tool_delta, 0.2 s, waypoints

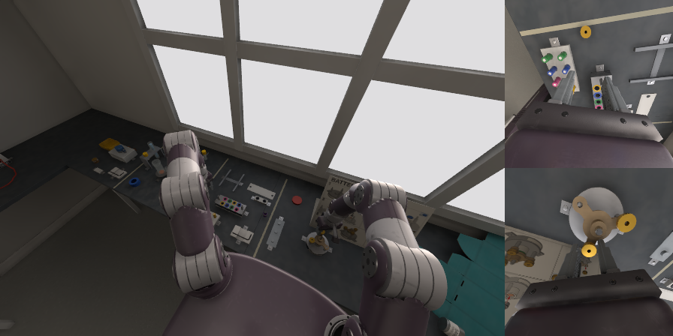R 339 842 333, 0 100 0, -100 0 -9, 33. L -248 787 529, 0 100 -2, 68 1 73, 50. Base. Camera 916, 0 75 66, 100 0 0

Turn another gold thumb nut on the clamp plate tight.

R500501499500500500500 L500500500
